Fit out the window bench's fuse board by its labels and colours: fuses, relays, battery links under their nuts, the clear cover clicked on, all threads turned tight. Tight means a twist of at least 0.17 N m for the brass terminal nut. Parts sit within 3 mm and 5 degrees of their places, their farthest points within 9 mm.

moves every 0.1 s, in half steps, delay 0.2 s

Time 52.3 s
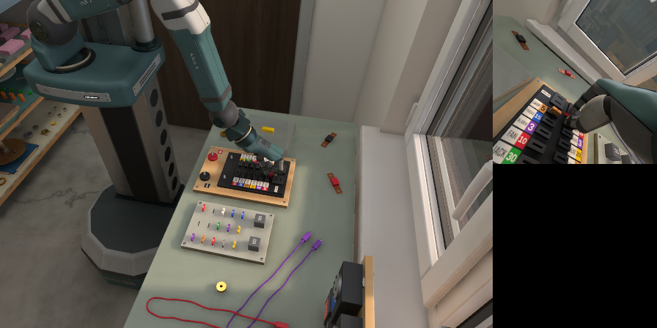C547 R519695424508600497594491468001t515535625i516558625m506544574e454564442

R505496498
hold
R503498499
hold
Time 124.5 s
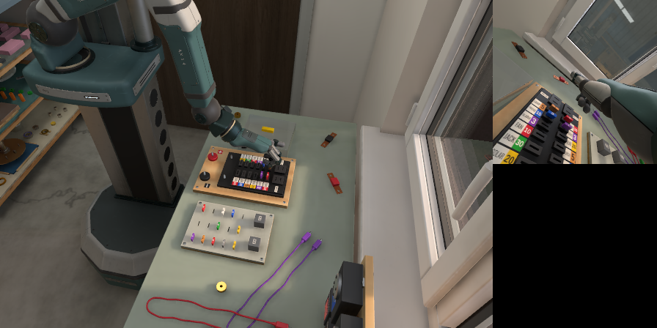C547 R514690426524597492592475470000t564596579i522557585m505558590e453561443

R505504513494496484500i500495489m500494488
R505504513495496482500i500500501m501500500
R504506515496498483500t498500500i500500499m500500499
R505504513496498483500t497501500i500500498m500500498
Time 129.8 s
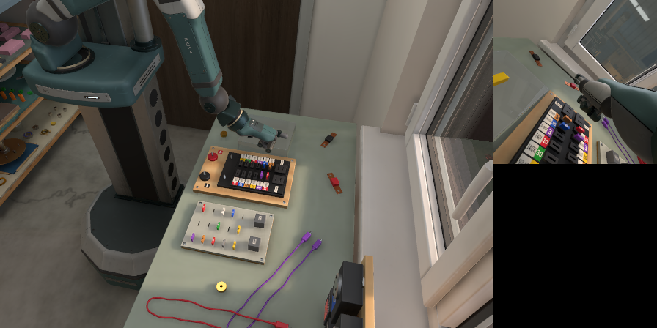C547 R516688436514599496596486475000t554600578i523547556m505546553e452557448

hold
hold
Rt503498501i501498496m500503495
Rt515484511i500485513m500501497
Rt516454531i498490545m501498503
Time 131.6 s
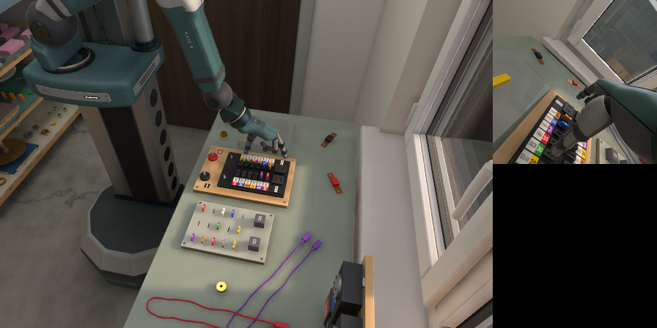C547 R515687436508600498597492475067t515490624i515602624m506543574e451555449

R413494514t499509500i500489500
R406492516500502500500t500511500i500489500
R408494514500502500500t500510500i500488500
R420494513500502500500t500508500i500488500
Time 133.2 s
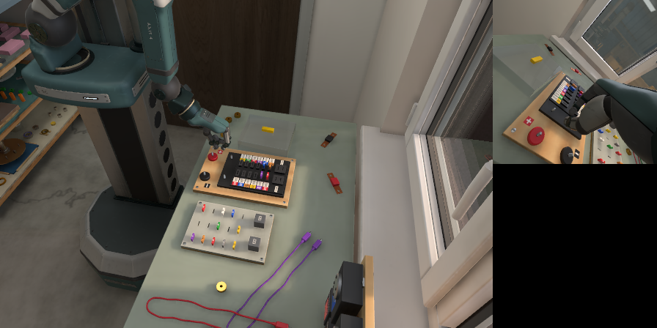C547 R481685439509600497596491473002t516534624i516559625m506543574e444547446

B557500499
B563500499
B565500499
B565500499
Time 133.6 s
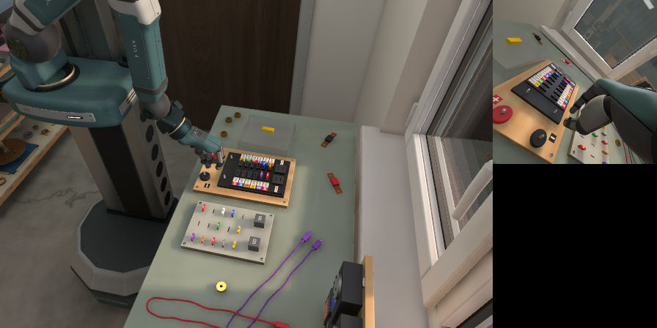C547 R477685418509600497596491473004t515533624i515561625m506543575e439547425

B561500499
B555500499
B548500499
B538500500
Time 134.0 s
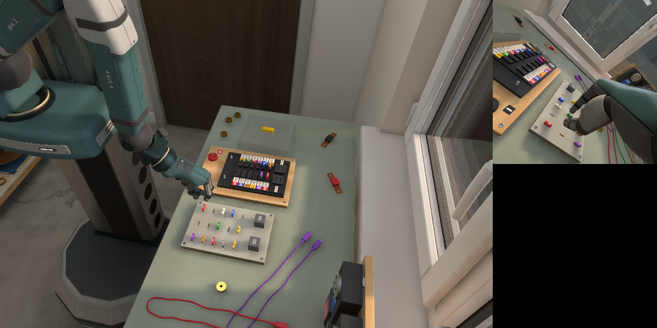C547 R471685391509600497596491472004t515533624i515561625m506543575e434547398

B527500500
B515500500
hold
hold
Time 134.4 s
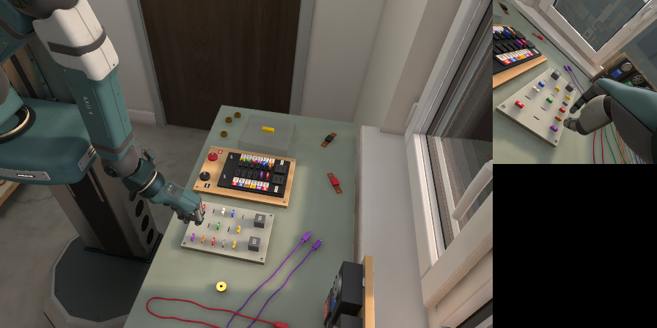C547 R467685374509600497596491472004t515533624i515561625m506543575e430547381

hold
hold
hold
R499508502
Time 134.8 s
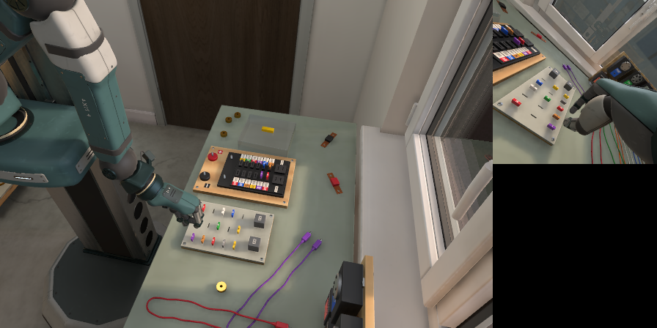C547 R467685373509600497596491472004t515533624i515561625m506543575e430547380

R499520502
R498540504
R498554504
R497556503
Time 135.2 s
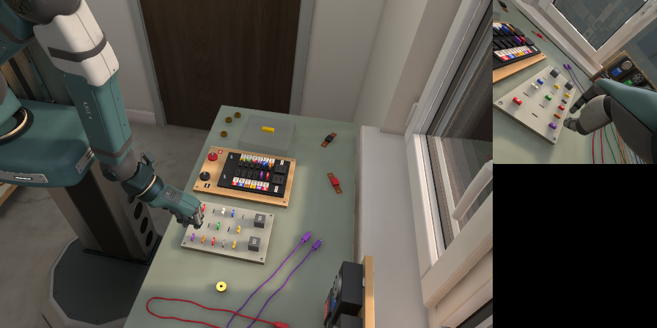C547 R467687373508600497596491472004t515533624i515561625m506543575e431549380

R497548503
R499534502
R500520500
R500508500
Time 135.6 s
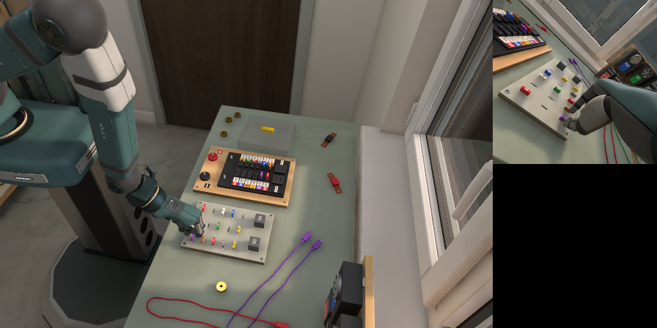C547 R466698374508600498596491473004t515533624i515561625m506543575e439560378

hold
hold
R497500501t500505500i501495500
hold
Rt500505500i501495500
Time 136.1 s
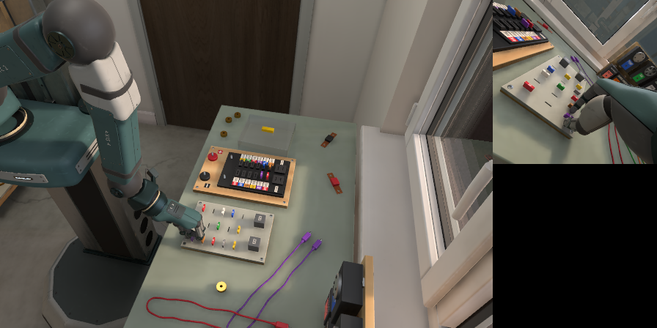C547 R466701374509600498596491473004t515533624i515561625m506543575e440563378

Rt500505500i500495500
Rt500504500i500495500
Rt500501499i500498499
Rt500504498i501495497m500500498
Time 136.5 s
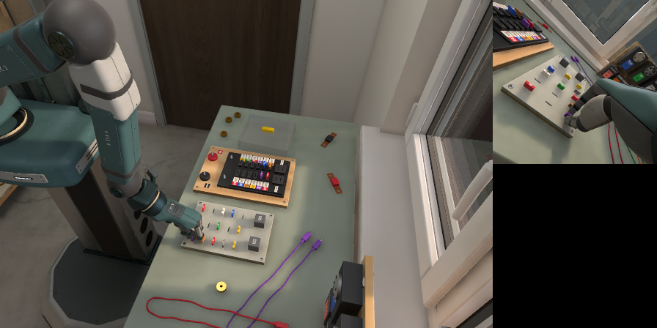C547 R466701374509600498596491473000t515538625i516556626m506543575e440563378

Rt501509497i502491496m500500497
Rt501510497m500500497
Rm500500497
R500498500i501491497m500500497
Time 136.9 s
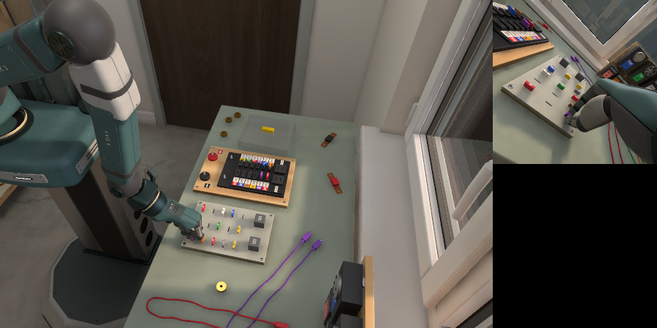C547 R466701374509600498596491473000t515538624i516554625m506543573e440563378

R500492500m500500497
R500484500m500500497
R500468500
R505454498m500500497
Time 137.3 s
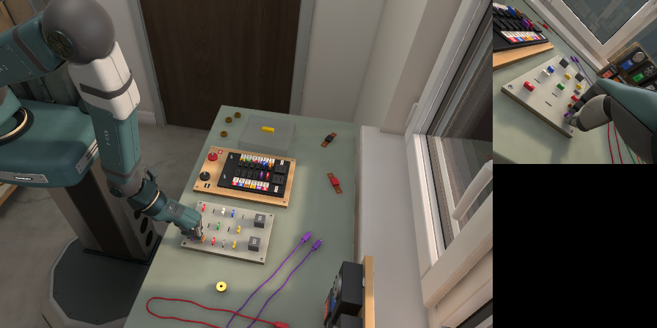C547 R466700374509600498596491473000t515539624i516554625m506544569e440562378

R531458485
R559472469500502500500m500500497
R577484459500504500500
R582490457500504500500
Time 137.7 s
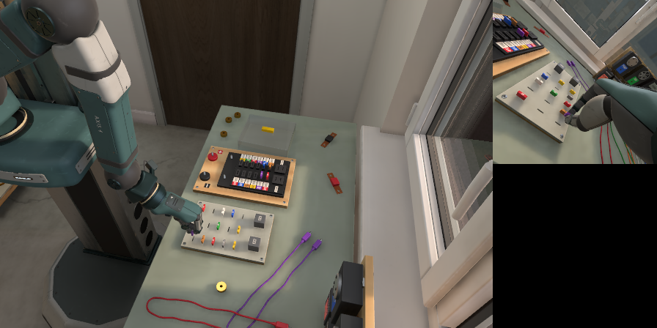C547 R469692373509600497596491472000t515539624i516554625m506544566e435554379

R578494458500504500500m500501498
R569494462500504500500
R551496472
R531496483
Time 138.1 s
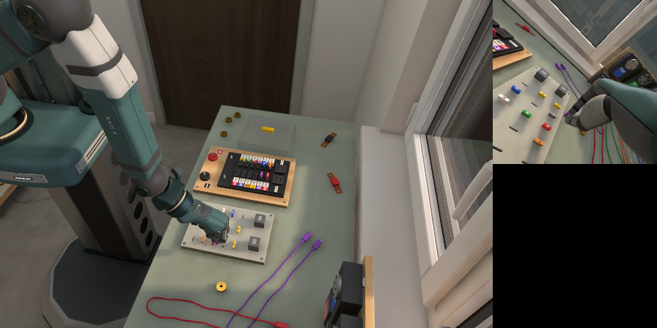C547 R485690364508600497595491470000t515539624i516554625m506544564e434554377

R512498492
R503500497
hold
hold
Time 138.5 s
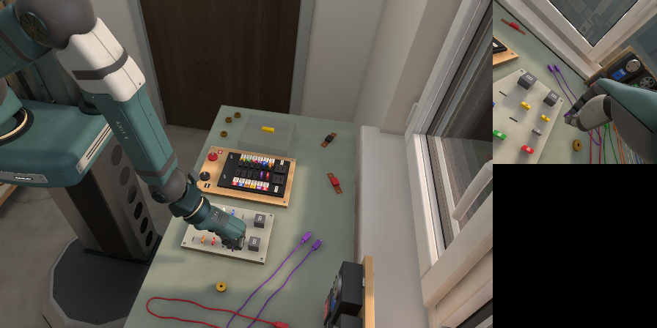C547 R493689360508600497595491469000t515539624i516554625m506545563e435556376

B499500500
B494500500
B484500500
B471500500
B460500500
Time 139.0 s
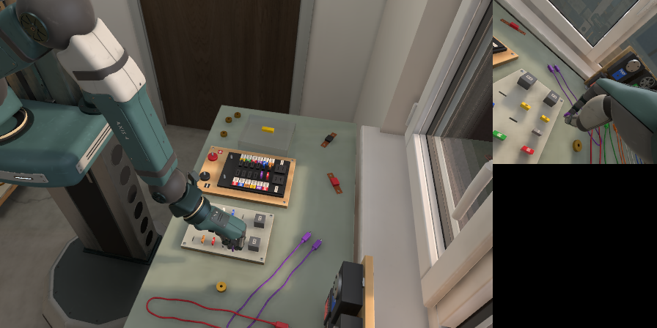C547 R494690360508600497595491469000t515539624i516554625m506545563e435556376

B451500500
B444500500
B438500499
B434500499
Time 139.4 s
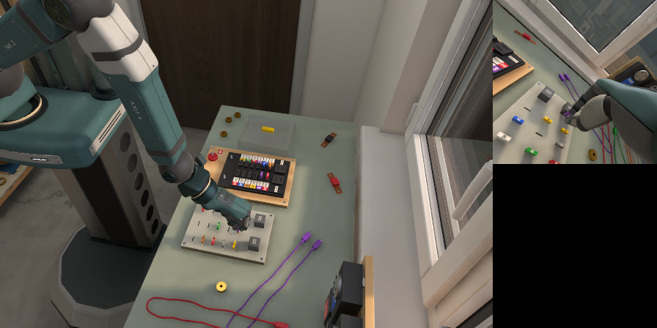C547 R497690376508600497595491469000t515539624i516554625m506545563e439556392

B433500500
B435500500
B439500500
B445500499
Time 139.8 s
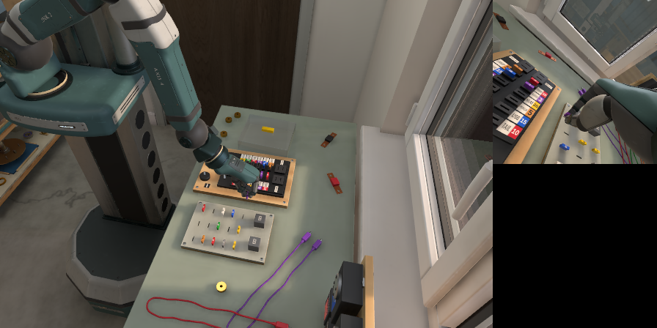C547 R503690403508600497595491469000t515539624i516554625m506545563e444556419

B453500500
B462500500
B473500500
B485500500
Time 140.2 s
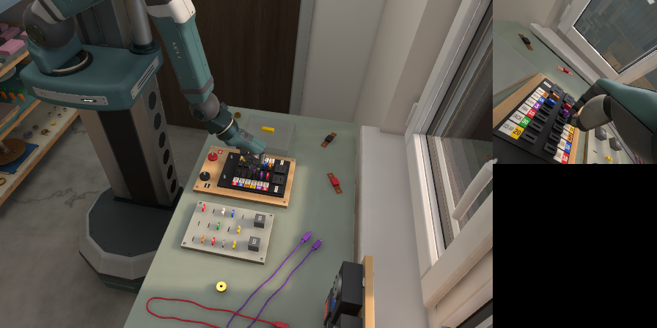C547 R508689427508600497595491469000t515539624i516554625m506545563e449556442

hold
hold
hold
hold
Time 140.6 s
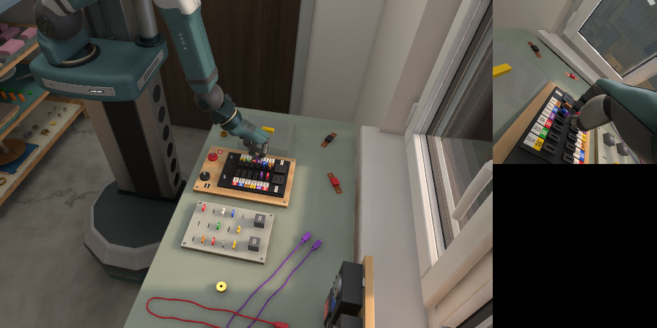C547 R509689434508600497595491469000t515539624i516554625m506545563e451556450

R501508503501500498500
R502516501
R504520502501502498500
R504516502
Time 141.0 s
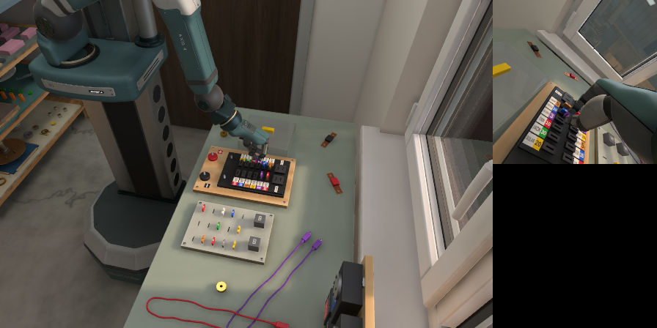C547 R510690434509600497594491468000t515539624i516554625m506545563e451556450

R502510501
hold
hold
R499504502
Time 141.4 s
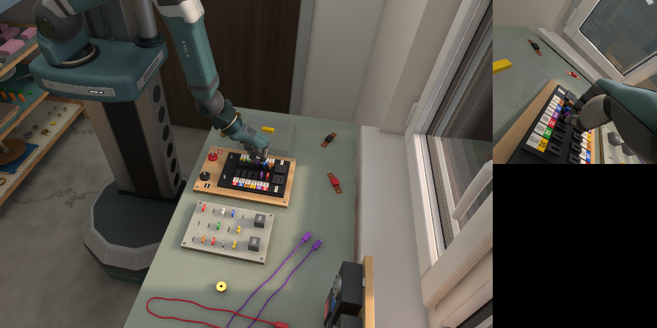C547 R510694434510600497594490468000t515539624i516554625m506545563e453559449

R499506502
R497506501500500500500
hold
hold
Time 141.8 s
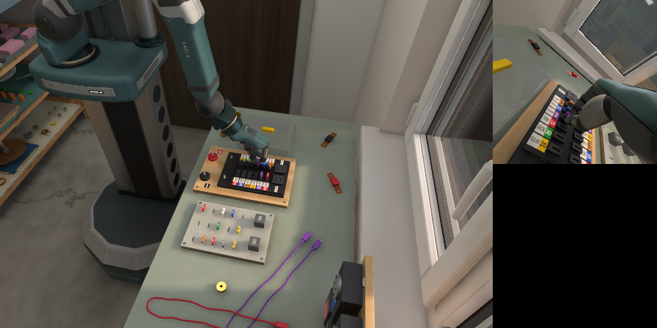C547 R510694434510599497594490468000t515539624i516554625m506545563e454560449

hold
R497506501t502515494i502486494
R497510501t503520491i504481491
R497510501t503520491i504480491
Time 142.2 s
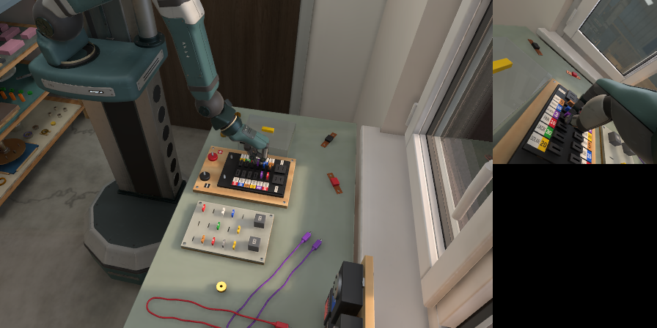C547 R510694434510599497594490468000t515539624i516554625m506545563e454560449

Rt503520492
Ri504479491
hold
Rt504524489i505475487
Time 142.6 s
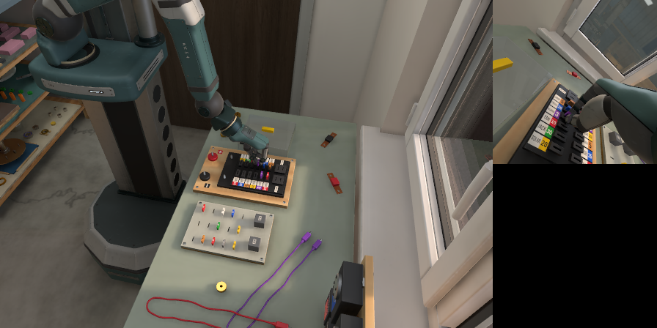C547 R510695434510599497594490468000t515540623i516554625m506545563e454560449

R495510502t506535480i508464477
R495512502t506536479i508463476
R495514502t506537479
R493514501t507536479
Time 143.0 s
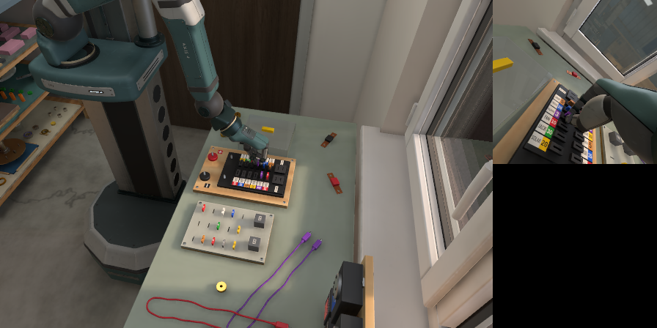C547 R510695434510599497594489468000t515541623i517553625m506545563e454560449

R492518503
R489522504
R488524503
R488528503
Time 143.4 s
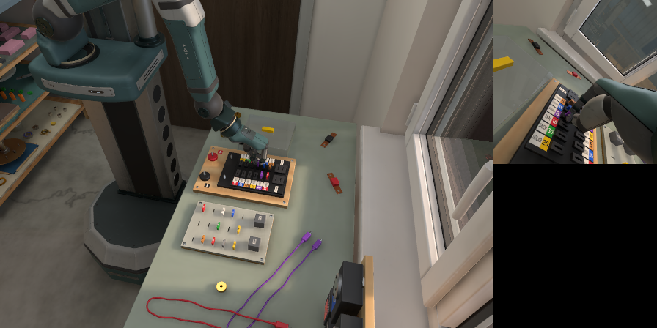C547 R510695435511599497594489468000t514542623i517554625m506545563e454561449

Rt506535480i508461475
hold
R493512501
R496506500
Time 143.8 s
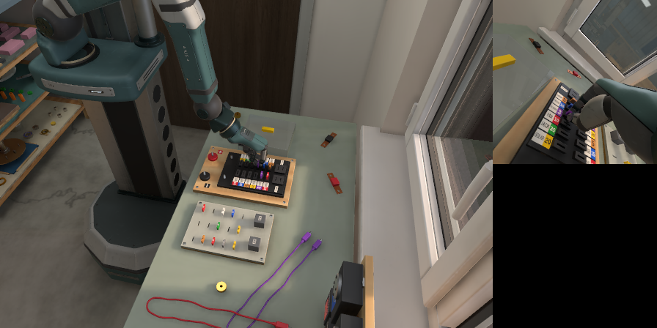C547 R509696435511599497594488468000t514544622i516556626m506545563e455562449

R497504501
hold
R496506500
hold
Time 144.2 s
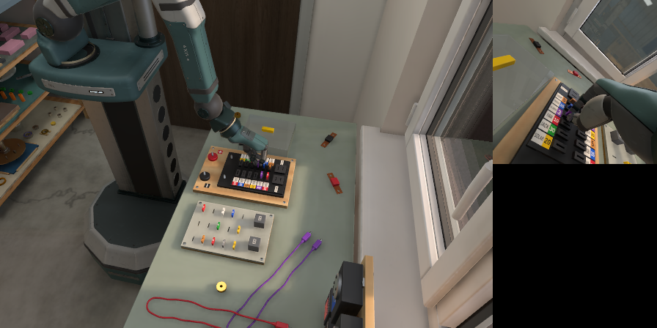C547 R510696435510599497594489468000t514543622i517555626m506545563e454562449

Rt507531482i508463477
R497504501t505525487i506469483m500501499
R498502499t504519492i504475489
R498500499t503512496i503483493
Rt502508497i502487495
R500502500t502506498i501490496
R500500500t501504498i500492497
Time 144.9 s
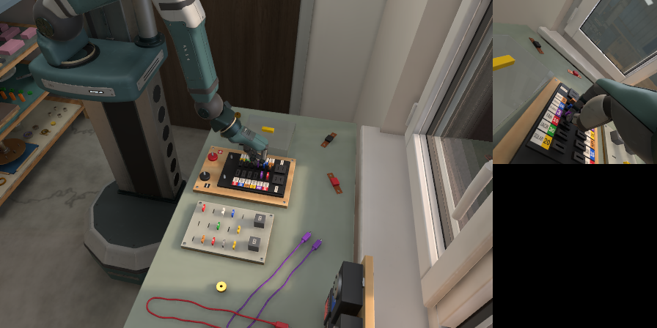C547 R510696435510599497594490468000t514542623i517556626m506546562e454561449

R501498498t501503499i500494498m500499501
R503494499t501503499m500499502
R503490499t501503500i501495499m500499503
R501488498t501503500i501496499m500499503
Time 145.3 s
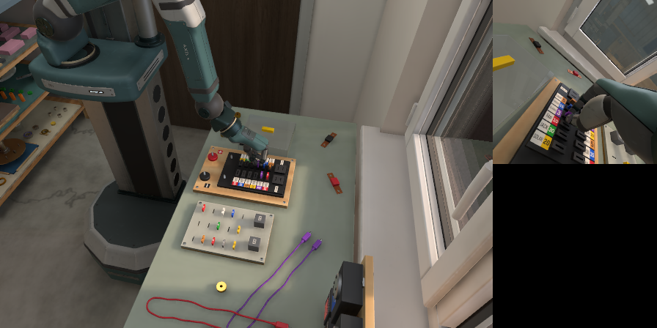C547 R510696435510600497594490468000t514540623i516555626m506546562e454561449

Rt501503499m500499503
Ri500497499m500500503
hold
Rm500500502
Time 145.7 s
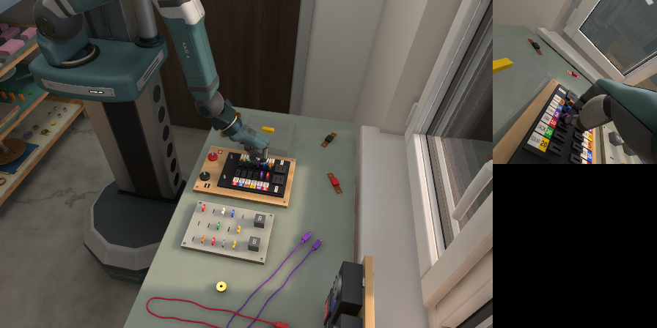C547 R510694434510599497594490468000t514538625i517555626m507544566e454560449

R500498500t500502499i500498499
R497490501t500501500i500499500m500500499
R497482501t500499500i500501500m500500499
R497478501499498502500t500496500i500504500
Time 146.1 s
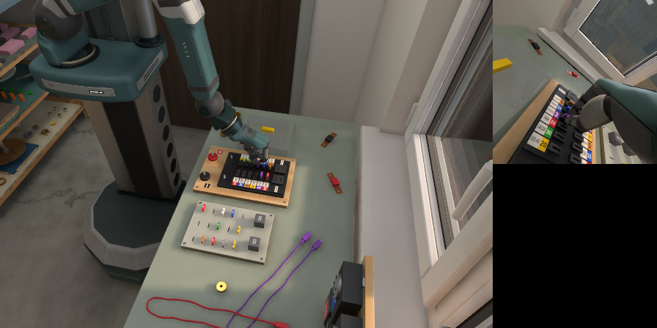C547 R510694434510600497594490468000t514538624i516555626m506544568e454560449

R500478500t500494501i499507500m500500502
R500484500499498502500m500499504
Rt501497500m500500505
Rt501498500m500499503
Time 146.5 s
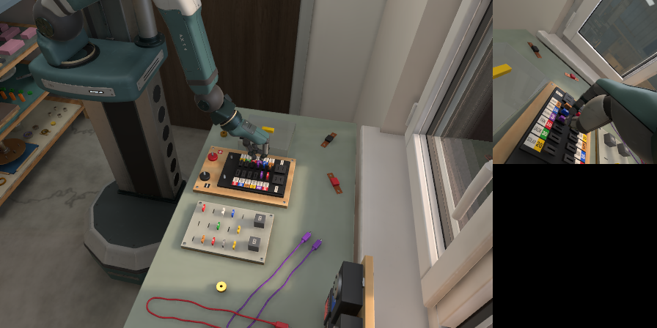C547 R510689434509600497594491469001t514535624i516559626m507544569e451556450

Rm500500502
Rm500500502 B501500500
B507500500
B519500500
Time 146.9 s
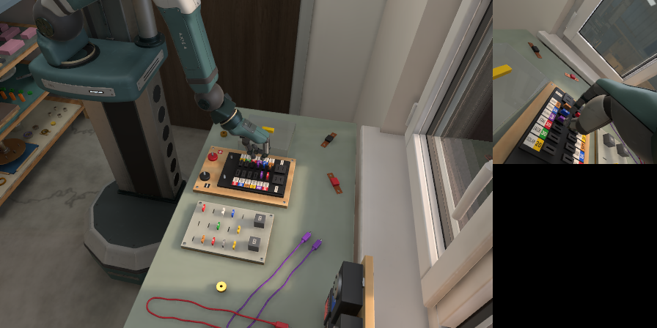C547 R510689434508600497595491469004t515533624i515561626m507543573e451555450

B532500500
B544500500
B554500500
B560500500
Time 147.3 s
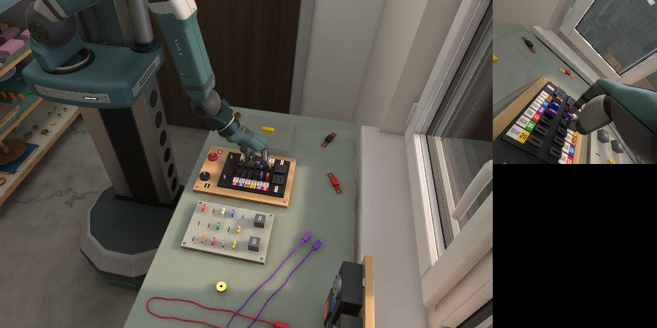C547 R507689422508600497595491469005t515532624i515561626m507543574e448555438

B562500500
B562500500
B559500500
B553500500
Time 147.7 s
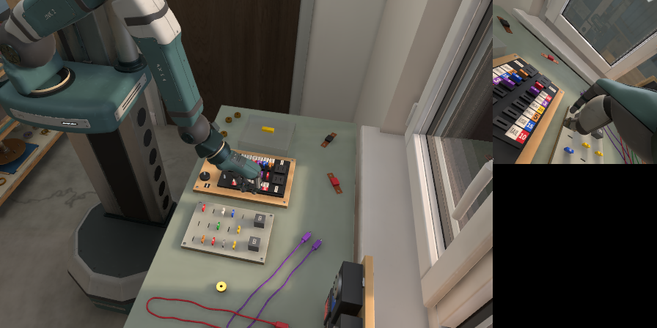C547 R502689400508600497595491469005t515532624i515561626m507543574e444555419

B544500500
B532500500
B518500500
hold
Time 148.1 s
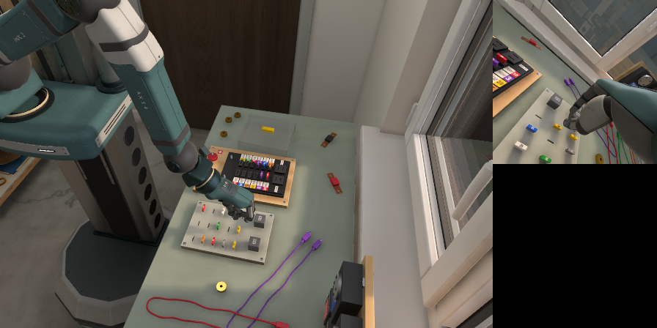C547 R498689379508600497595491469005t515532624i515561626m507543574e439555396

hold
hold
hold
hold
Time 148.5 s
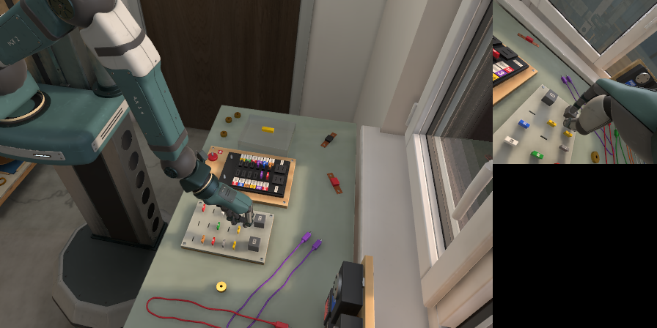C547 R497689377508600497595491469005t515532624i515561626m507543574e438555392

hold
R499510508500498500500
R495524515
R495542517500498500500
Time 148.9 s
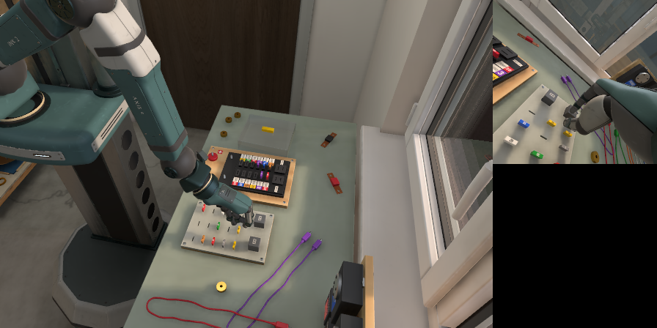C547 R497689376508600497595491469005t515532624i515561626m507543574e438555392

R496550514500498500500
R497544507
R499528502
R500514500
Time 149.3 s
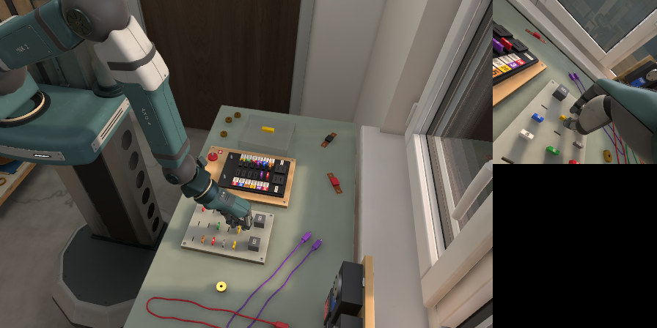C547 R496698380508600497595491471005t515532624i515561626m507543574e442562392

hold
hold
Rt500505500i501494500
hold
Rt500505500i501493500
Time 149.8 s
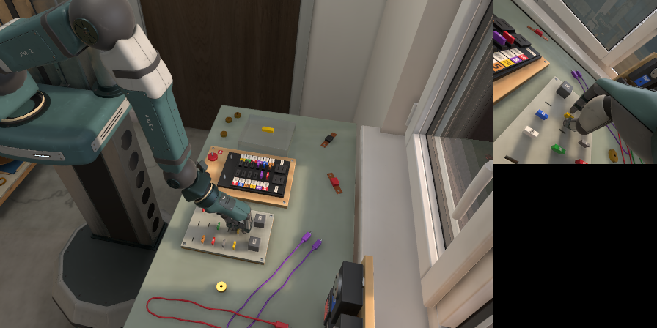C547 R496701380508600497595491471005t515532624i515561626m507543574e444565392

Rt500505500i501493500
Rt500505500
Rt500502499
Rt501506497i501493497m500500498
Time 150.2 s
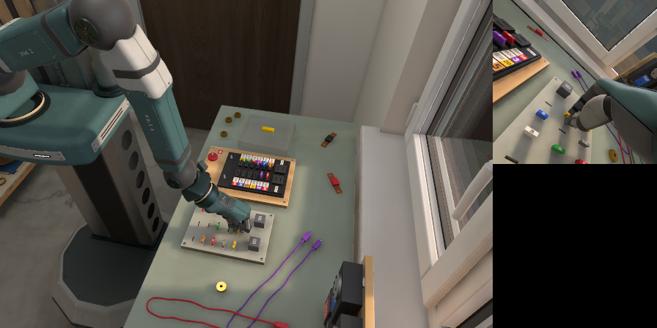C547 R496701380508600497595491471000t515537625i516555626m507543574e444565392

Rt501511496i501490496m500500497
Rt501512496i501492496m500500497
Rt501512496m500500497
Rt501511496i501494497m500500497
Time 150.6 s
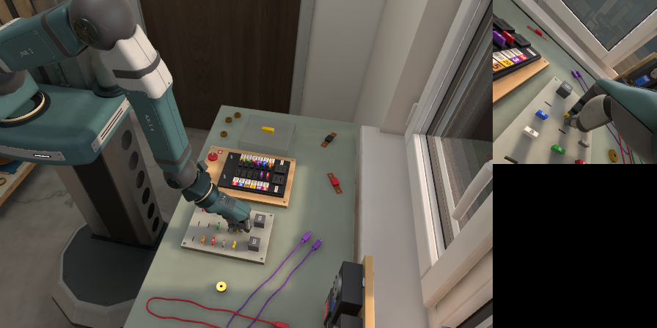C547 R496701379508600497595491471000t515536625i517551625m507544572e444565392

Ri501494497m500500497
hold
R497498501i501494497m500500497
R500494500
R502488501
R502474501i501494497m500500497
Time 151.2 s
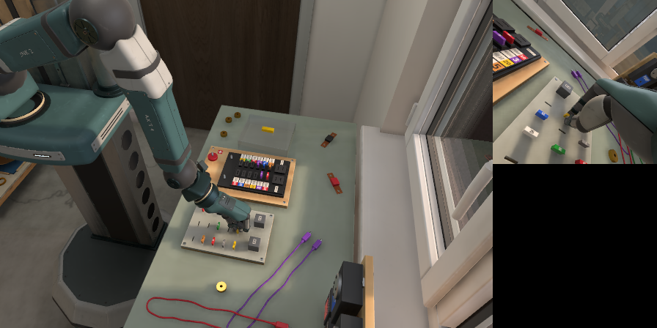C547 R496701380508600497595491471000t515536624i517551625m507544568e444565392

R501462498
R500456485500502500500
R499458471500506500500i501495498m500501499
R500470470500506500500
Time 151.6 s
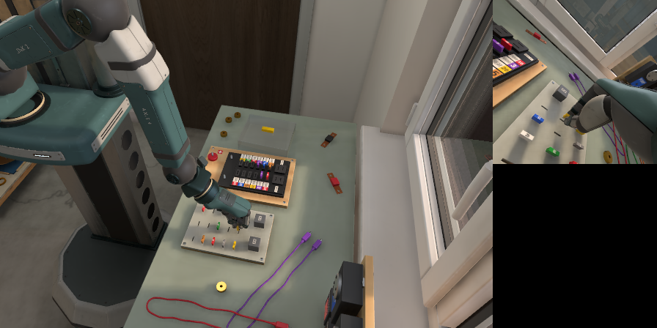C547 R496695379508600497595491471000t515536624i517550625m507544564e441559392

R500486476500504500500
R500496485
R501498494500502500500
hold
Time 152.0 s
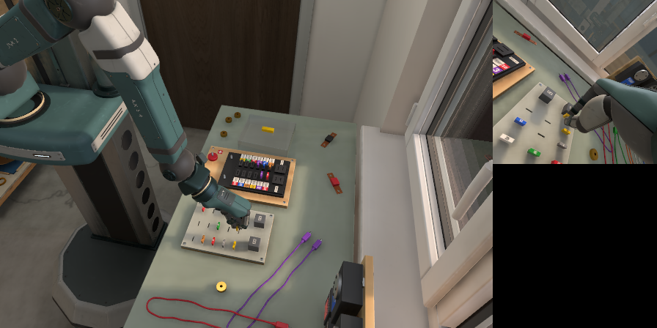C547 R496690374508600497594491467000t515536624i517550625m507545563e438556391

hold
B499500500
B493500500
Rt503512497 B480500500
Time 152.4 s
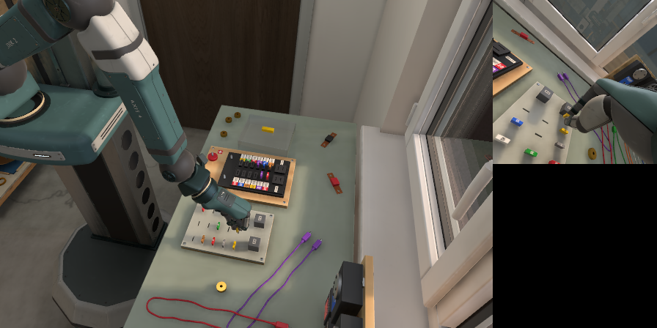C547 R496689373508600497594491466000t515536624i517550625m507545563e438556390

B466500500
B454500500
B445500500
B440500500
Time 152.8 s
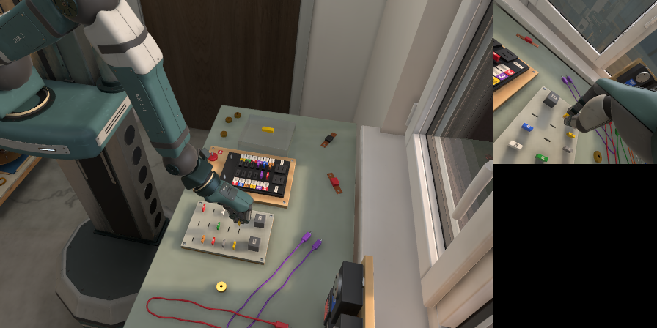C547 R498689381508600497594491466000t516536625i517551625m507545563e440556398

B439500500
B442500500
B448500499
B457500499
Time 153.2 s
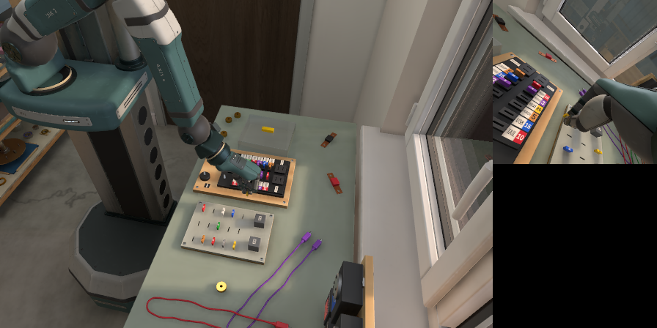C547 R503689405508600497594491467000t516536625i517551625m507545563e445556422

B469500500
B483500500
hold
hold
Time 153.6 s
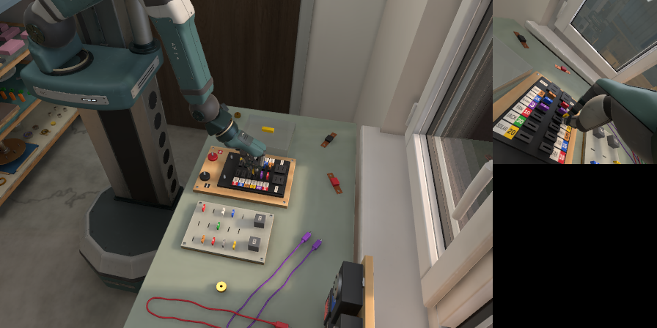C547 R507689424508600497594491466000t516536625i517551625m507545563e449556440

hold
hold
R499500502
hold
